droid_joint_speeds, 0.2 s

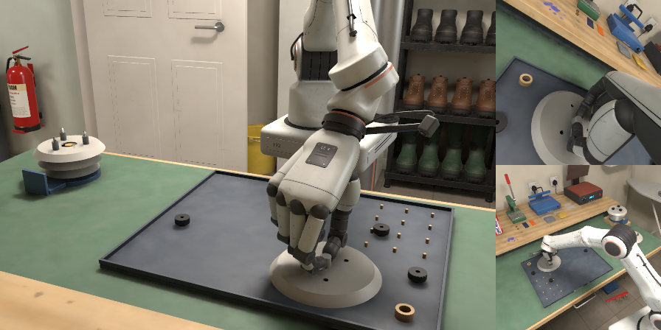R joints -29 36 85 -51 39 56, 734 295 847, 0 0 -100, 99 -14 0, 1, tips 24 49 154, 26 81 156, 9 62 96, -14 58 86, -30 57 77. Torso joints 440. Base. Camera 1359 528 1263, -81 -46 -36, -50 87 0

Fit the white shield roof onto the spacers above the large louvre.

[0.00, 0.00, 0.00, 0.00, 0.00, 0.00, 1.00, 0.000, 0.000, 0.000, 0.000, 0.000, 0.000, 0.000, 0.000, -0.013, 0.001, 0.001, -0.012, -0.002, 0.004, -0.011, 0.000, 0.000, 0.000, 0.00]
